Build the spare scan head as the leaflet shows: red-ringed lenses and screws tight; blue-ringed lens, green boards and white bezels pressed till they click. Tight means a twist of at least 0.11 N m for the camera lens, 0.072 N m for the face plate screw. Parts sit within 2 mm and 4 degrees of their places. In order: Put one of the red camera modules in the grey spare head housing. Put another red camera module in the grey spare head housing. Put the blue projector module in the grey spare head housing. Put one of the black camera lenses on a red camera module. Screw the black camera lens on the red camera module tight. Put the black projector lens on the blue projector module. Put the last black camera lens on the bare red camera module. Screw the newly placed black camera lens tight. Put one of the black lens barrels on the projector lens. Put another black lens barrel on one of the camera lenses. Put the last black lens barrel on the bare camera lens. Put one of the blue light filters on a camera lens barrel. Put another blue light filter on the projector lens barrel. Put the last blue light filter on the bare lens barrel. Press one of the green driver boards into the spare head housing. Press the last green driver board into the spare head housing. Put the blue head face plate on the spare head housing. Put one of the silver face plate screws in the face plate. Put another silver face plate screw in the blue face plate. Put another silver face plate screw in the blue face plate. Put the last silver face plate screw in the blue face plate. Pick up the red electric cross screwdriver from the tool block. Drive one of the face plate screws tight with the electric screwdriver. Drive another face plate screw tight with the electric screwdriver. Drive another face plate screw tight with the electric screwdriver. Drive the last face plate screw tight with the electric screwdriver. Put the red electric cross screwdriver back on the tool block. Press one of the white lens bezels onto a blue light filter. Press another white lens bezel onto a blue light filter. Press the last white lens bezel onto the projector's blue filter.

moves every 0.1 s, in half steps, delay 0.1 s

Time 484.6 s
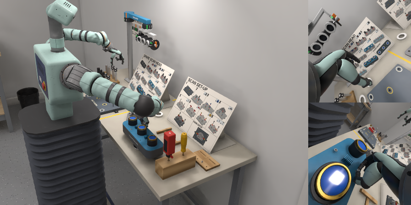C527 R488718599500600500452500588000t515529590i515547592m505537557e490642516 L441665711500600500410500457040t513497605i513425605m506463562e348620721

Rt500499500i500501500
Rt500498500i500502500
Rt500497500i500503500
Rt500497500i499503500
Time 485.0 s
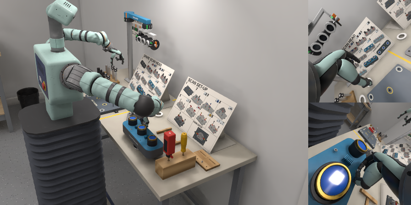C527 R488718599500600500452500588003t514528590i515548592m505537557e490642516 L441665711500600500410500457040t513497605i513425605m506463562e348620721

Rt500496500i499506500m500500502
Rt500498501m500499504
hold
Rm500500503
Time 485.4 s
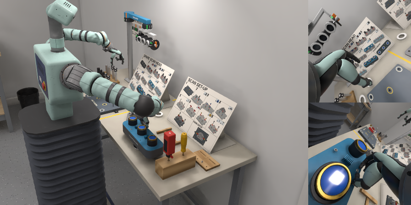C527 R488718599500600500452500588008t514524590i515554592m505537560e490642516 L441665711500600500410500457040t513497605i513425605m506463562e348620721

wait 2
Rm500500501
hold
R497486500
R497468500
R501460499500498500500
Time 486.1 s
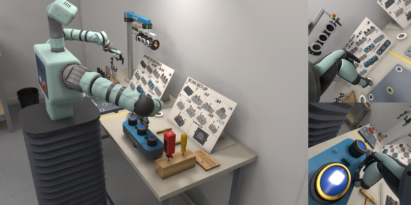C527 R488717600500600500452500588009t514524591i514555592m506537562e490641516 L441665711500600500410500457040t513497605i513425605m506463562e348620721

R506464500
R507472502501498501500
hold
hold
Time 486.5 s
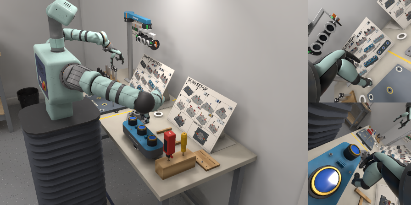C527 R489709600500600500451500587009t514524591i514555592m506537562e490637515 L441665711500600500410500457040t513497605i513425605m506463562e348620721

R499498499
hold
R499486499
R500464497
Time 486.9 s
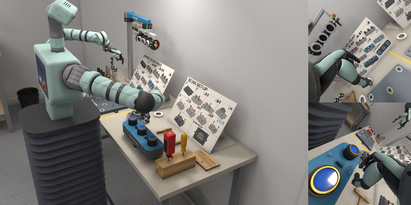C527 R489709600500600500450500587009t514524591i514555592m506537562e490637515 L441665711500600500410500457040t513497605i513425605m506463562e348620721

R503438494
R508412490
R515404484500508500500
R527408476500522497500e484438468
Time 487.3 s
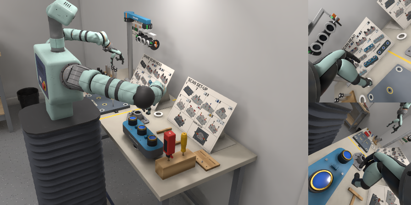C527 R491694598500600500451500587009t514524591i514555592m506537562e490630512 L441665711500600500410500457040t513497605i513425605m506463562e348620721

R537424466502536496500e475438458
R544448457502550496500
R553472451502558496500
R560488447500560494500
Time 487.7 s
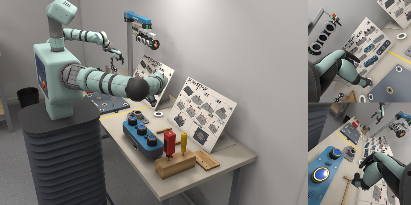C527 R500680591504600501481500598009t514524591i514555592m506537562e485617503 L441665711500600500410500457040t513497605i513425605m506463562e348620721

R560500445499558493500
R559504446499558493500
R559504449499560493500
R556502452498560491500
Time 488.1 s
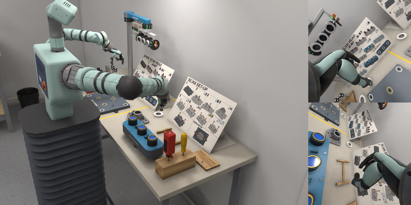C527 R515680579508600498527500596009t514524591i514555592m506537562e478611495 L441665711500600500410500457040t513497605i513425605m506463562e348620721

R556500452496558493500
R554498453495558494500
R556498452493560493500
R556500452493560493500
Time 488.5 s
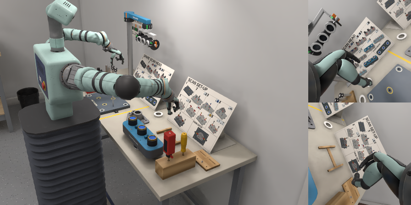C527 R528680568509599491567501575009t514524591i514555592m506537562e476610493 L441665711500600501410500457040t513497605i513425605m506463562e348620721

R556502452495560494500
R560504450493560495500
R563508448492560497500
R563516448492560497500
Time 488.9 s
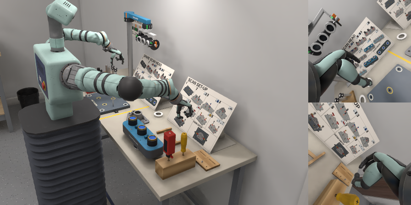C527 R541681557506598483593501537009t514524591i514555592m506537562e478613495 L441665711500600501410500457040t513497605i513425605m506463562e348620721

R562528449492560497500e536526540
R559544452490560498500
R551560458492554500500
R541578465492546500500
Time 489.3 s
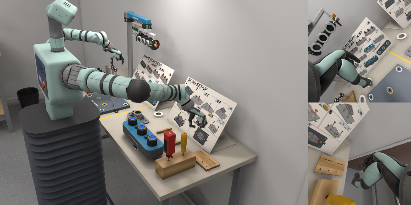C527 R555690546497597477600501492009t514524591i514555592m506537562e485618503 L441665711500600501410500457040t513497605i513425605m506463562e348620721

R531592472494532500500
R519598482
R509594489
R502586493
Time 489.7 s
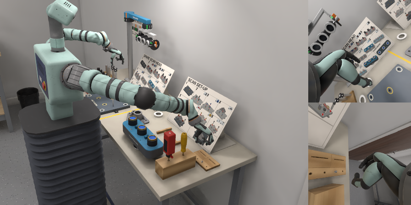C527 R562710541492597476596501473009t514524591i514555592m506537562e491631514 L441665711500600501410500457040t513497605i513425605m506463562e347620721

R500572497
R497554500e503532527
R496530501499500499500
R497510503
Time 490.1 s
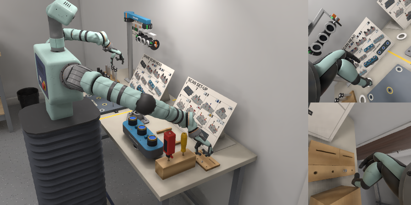C527 R562724540492597475596501473009t514524591i514555592m506537562e491641519 L441665711500600501410500457040t513497605i513425605m506463562e347620721

R497502500
hold
hold
R497506503489500502500
R498518507477498507500
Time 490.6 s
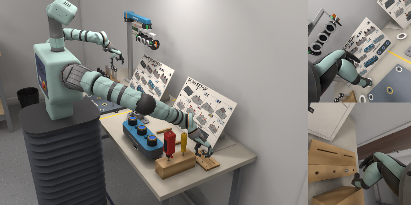C527 R562725540493597475596500473009t514524591i514555592m506537562e491642520 L441665711500600501410500457040t513497605i513425605m506463562e347620721

R501530510468498510500
R500538508466500510500
R498530507477500505500
R497518503
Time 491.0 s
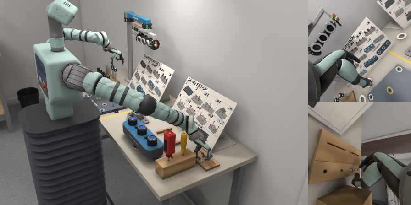C527 R562732541487588455596501473009t514524591i514555592m506537562e492651534 L441665711500600501410500457040t513497605i513425605m506463562e348620721

hold
hold
hold
R497498500
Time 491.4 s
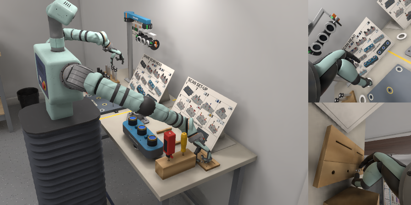C527 R562735541487587452596500473009t514524591i514555592m506537562e491653538 L441665711500600501410500457040t513497605i513425605m506463562e347620721

Rt500502500i500497500
R499498501t500505500i500495500
R499500499i501495500
Ri501495500
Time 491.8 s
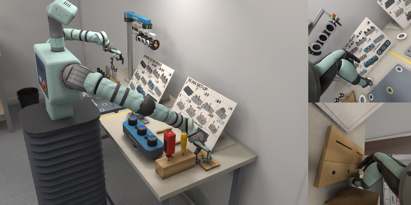C527 R562735541487587452596500473006t514526591i515553592m506537562e491654538 L441665711500600500410500457040t513497605i513425605m506463562e347620721

hold
hold
R497500500i499500500
Rt501500499i500498499m500500499
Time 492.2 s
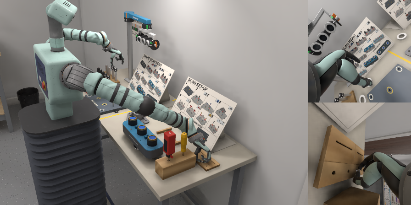C527 R562735541487587452596500473001t514529591i516549592m506537562e491654539 L440665711500600500410500457040t513497605i513425605m506463562e347620721

Rm500500498
Rt501501499i501497499m500500497
Rm500500497
Ri500498500
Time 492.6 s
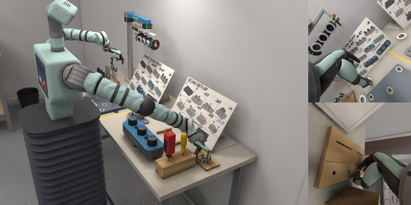C527 R562735541487587452596500473001t515529590i516548591m506537560e491654539 L441665711500600500410500457040t513497605i513425605m506463562e348620721

R497496497m500500498
R497494497
hold
R499490499t500502499i500498499
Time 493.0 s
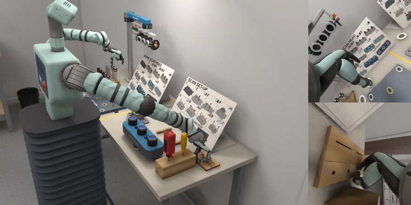C527 R562735541487587452596500474001t515529590i515547591m506537558e491654538 L441665711500600500410500457040t513497605i513425605m506463562e347620721

R499472499
R499452499
R499428499
R497408497
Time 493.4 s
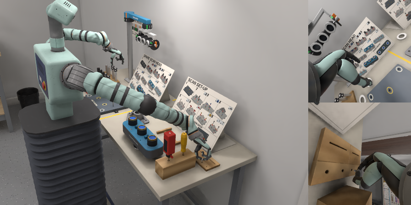C527 R562729541487587452596500474000t515529590i515547591m506537558e492650534 L441665711500600500410500457040t513497605i513425605m506463562e347620721

R497402497e509436462
R499400499e507436472
R497400500
R497402500
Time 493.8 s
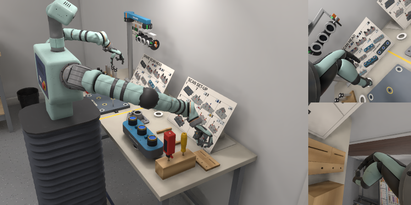C527 R562709541488587452597499474000t515529590i515547591m506537558e494635525 L441665711500600501410500457040t513497605i513425605m506463562e347620721

R499408499
R499420499
R499440499
R499458499
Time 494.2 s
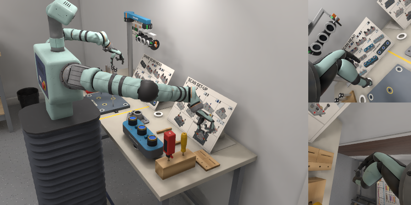C527 R562690541487587452597500474000t515529590i515547591m506537558e493625519 L441665711500600500410500457040t513497605i513425605m506463562e347620721

R500476500
hold
hold
hold
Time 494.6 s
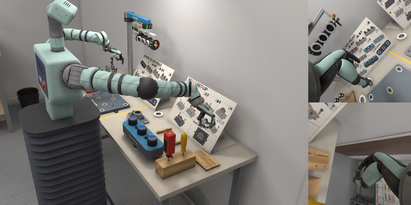C527 R562684541487587452596500474000t515529590i515547591m506537558e493623519 L441665711500600500410500457040t513497605i513425605m506463562e347620721

B499497500
B495490500
B489479499
B484468499
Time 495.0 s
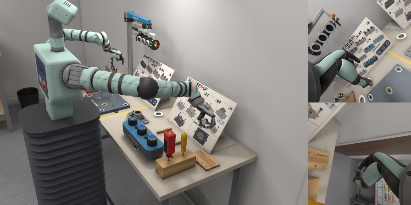C527 R562684540487586451596500474000t515529590i515547591m506537558e493623516 L441666710500600500410500457040t513497605i513425605m506463562e348620719

B479459499
B476452498
B474447498
R499498501 B472445498
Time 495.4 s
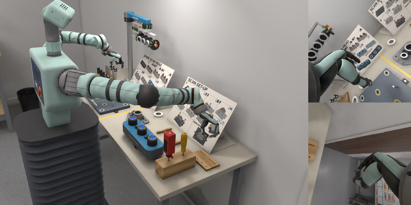C527 R563684518487587452596500473000t515529590i515547591m506537558e494623496 L442665689500600501409500458040t513497605i513425605m506463562e350620700

B472446498
B474448499
B477452499
B480460498
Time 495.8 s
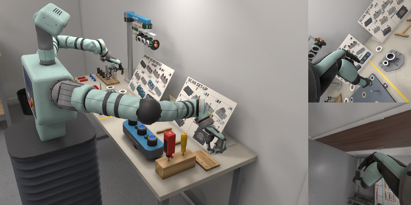C527 R565684490486587452596500473000t515529590i515547591m506537558e495623469 L445665661500600501409500458040t513497605i513425605m506463562e352620673

B484469499
B489479499
B495490500
hold
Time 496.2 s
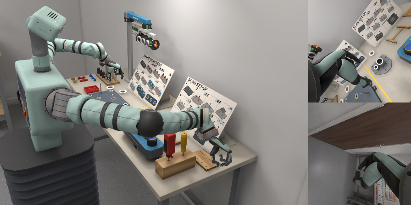C527 R566685473486587453596500472000t515529590i515547591m506537558e496623453 L446665644500600501409500458040t513497605i513425605m506463562e353620657

hold
hold
hold
hold
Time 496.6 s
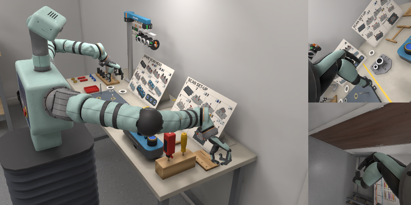C527 R566684475486586452596500472000t515529590i515547591m506537558e496623452 L446666646500600500409500458040t513497605i513425605m506463562e353620656

hold
hold
hold
hold
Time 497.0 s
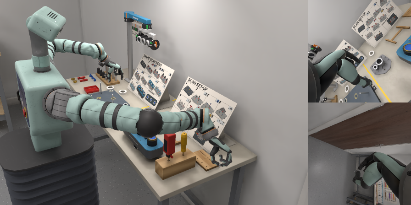C527 R565684473486587452596500472000t515529590i515547591m506537558e496623452 L446665644500600501409500458040t513497605i513425605m506463562e353620656

R497504500e500514500 L497504500
R497518497e500534497 L499516499e504518502
R499532499500500500500e503548497 L499532499e506530503
R500544500e506560497 L499544499e504540504
